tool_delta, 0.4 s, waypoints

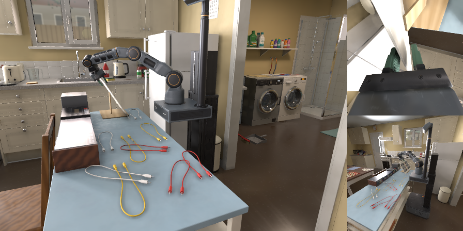R -523 227 1641, 36 85 39, -79 50 -35, 30. Base. Camera 472, 0 28 96, 100 -1 0

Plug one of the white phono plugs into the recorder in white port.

R491493452479499503508 B500500500
